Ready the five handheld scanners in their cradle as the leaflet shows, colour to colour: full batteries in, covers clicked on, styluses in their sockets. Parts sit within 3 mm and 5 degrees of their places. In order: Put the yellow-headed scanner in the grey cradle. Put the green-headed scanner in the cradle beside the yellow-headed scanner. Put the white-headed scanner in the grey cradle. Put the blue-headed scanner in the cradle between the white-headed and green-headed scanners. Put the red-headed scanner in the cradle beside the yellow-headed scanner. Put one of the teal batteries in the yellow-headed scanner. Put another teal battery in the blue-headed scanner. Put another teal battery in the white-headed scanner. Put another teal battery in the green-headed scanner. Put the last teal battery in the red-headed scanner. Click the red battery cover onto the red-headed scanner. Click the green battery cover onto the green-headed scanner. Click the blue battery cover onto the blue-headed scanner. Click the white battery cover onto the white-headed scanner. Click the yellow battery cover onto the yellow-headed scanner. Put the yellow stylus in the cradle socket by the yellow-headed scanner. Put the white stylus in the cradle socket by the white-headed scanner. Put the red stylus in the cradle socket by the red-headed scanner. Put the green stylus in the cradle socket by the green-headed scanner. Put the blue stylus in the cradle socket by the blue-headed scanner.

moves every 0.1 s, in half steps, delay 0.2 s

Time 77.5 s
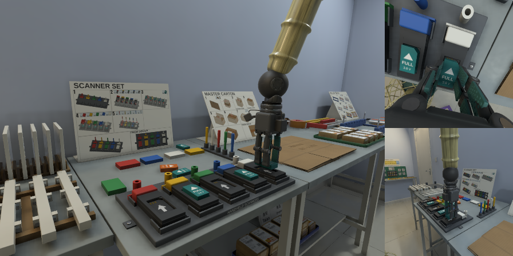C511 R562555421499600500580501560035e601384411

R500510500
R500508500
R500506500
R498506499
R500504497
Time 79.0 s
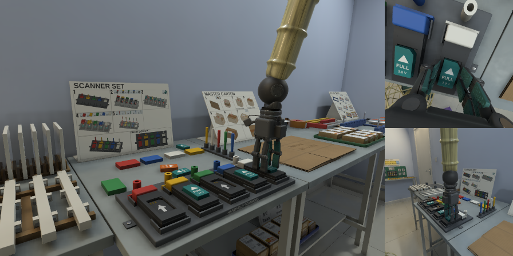C511 R561558421499600500580501560048e596385411

R442486571e548536543
R433496580498498499500e525544546
R431498583e508548543
R429500582502498501500e497548540
R429500582502498501500e490548537
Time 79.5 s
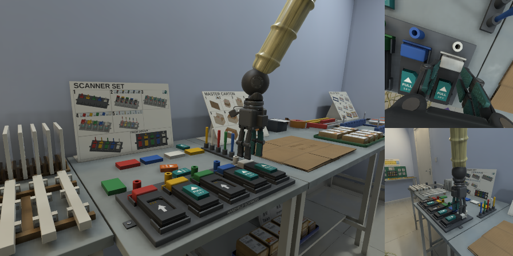C511 R548553438500600500579501561048e608394422

R431500583e482548534
R429500585502498501500e477548530
R429500585502496501500e471550528
R431500583e468550526
R429500582502498501500e462552524
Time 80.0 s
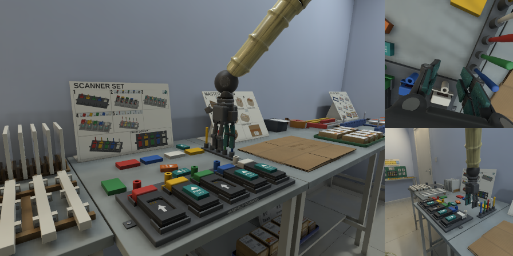C511 R529552462500600500578500562048e603408432

R429500582e456554522
R431500583502498501500e453556520
R431500583e450560517
R429500585502498501500e445564514
R429506582e440568510
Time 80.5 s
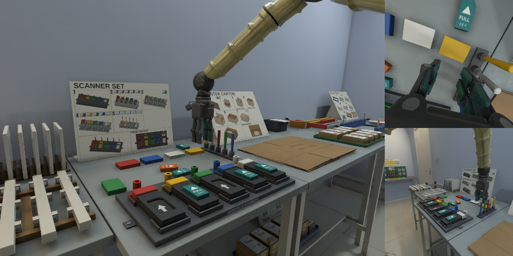C511 R511552483500600499577501564048e594421437

R433512577503498500500e437574508
R447522561
R466530535503498502500
R485526514
R495512504
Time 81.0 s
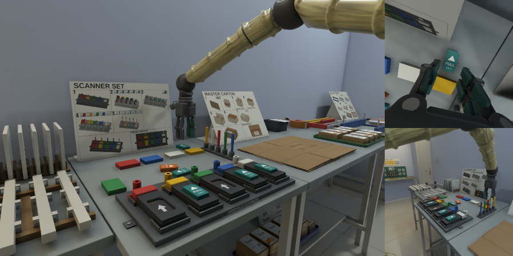C511 R493556505501600499576500565048e577443440

hold
R497500498
hold
hold
R503500500
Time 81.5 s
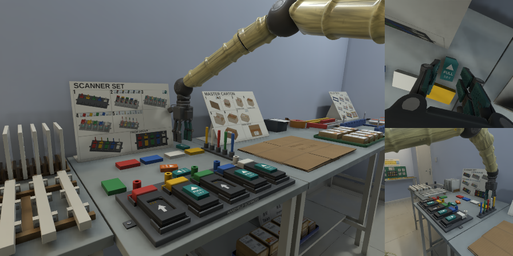C511 R492559506499600500576501565048e575444440

hold
hold
R502514501
R503528502
R502532501501498498500
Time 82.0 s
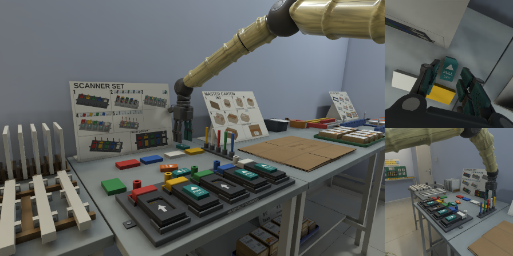C511 R492559506499600500576501565048e576445441

R500526500
R500514497500500500500
R501504498
hold
R500500500500500500479
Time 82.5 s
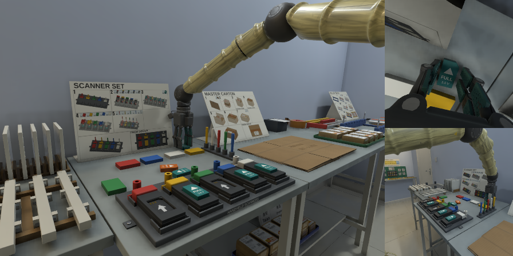C511 R493566507500600500575500566048e574449441

hold
hold
hold
R501494498
R501476496
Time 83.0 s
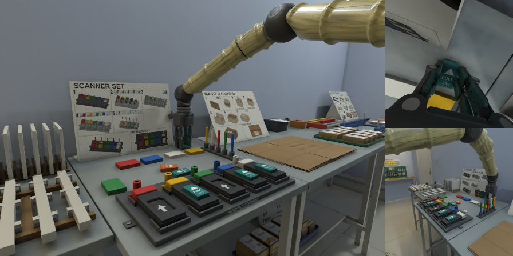C511 R493566507500600500575500566035e574449441

R502456487500500500490
R511446458e528440493
R518450429e538422489
R524466408500502500500e536420485
R528482399e529428482
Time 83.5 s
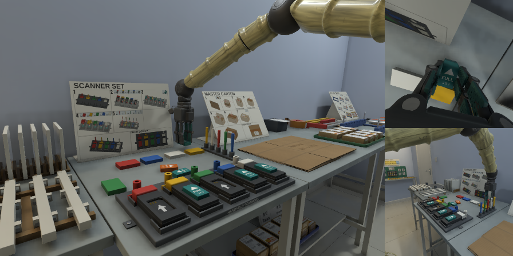C511 R494558503500600500575500566035e578441440

R529492394498502499500e524434478
R531494396
R529494394
R529496394498502499500
R527496393e504448471
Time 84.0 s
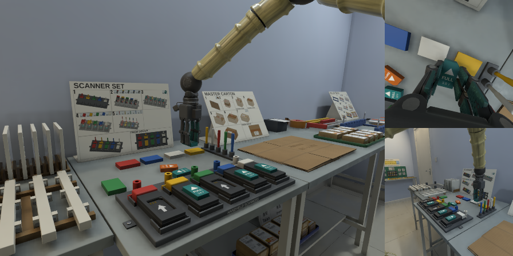C511 R501553475499600501576500565035e585420434

R527496393498502499500
R529494394
R529494394498502499500
R529494394e488454459
R529496394498502499500
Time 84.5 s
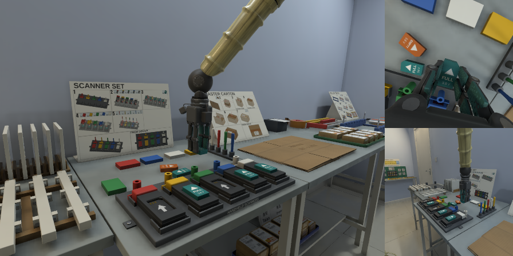C511 R509552446499600501577500563035e585404424

R528496396
R528496396
R527496393498502499500e470460443
R528496396
R526498405499502502500
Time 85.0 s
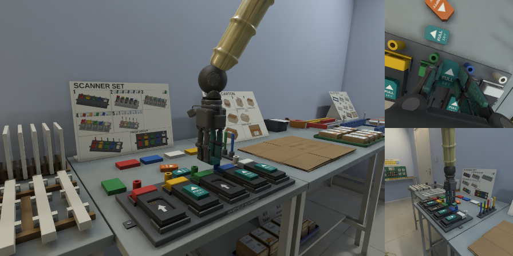C511 R518552414499600501578500562035e576388406

R523502415
R514510441
R507516470498500499500
R503512490
R500504497
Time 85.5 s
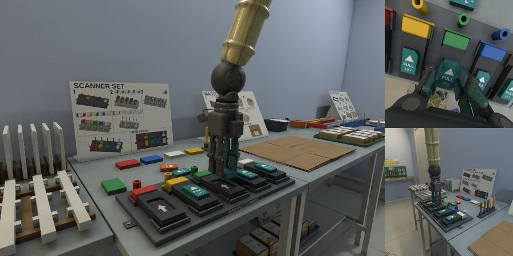C511 R524553392499600501579500561035e564383391

hold
R498500499
hold
R502500501
hold
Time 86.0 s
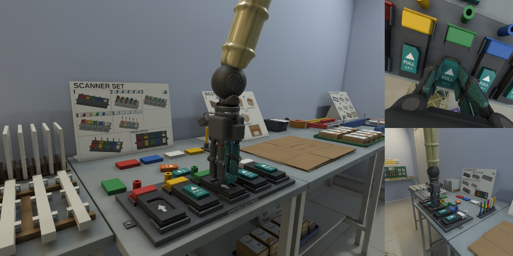C511 R524554391499600500579501561035e564383391

hold
R500506500
R500512503
R500514503
R500512500
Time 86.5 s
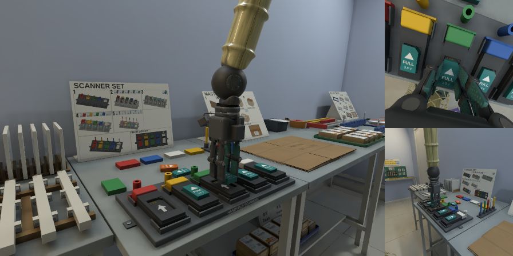C511 R524555392499600500579501561035e563383391

R500510500
R500508500
R500508500
R500508500
R500506500
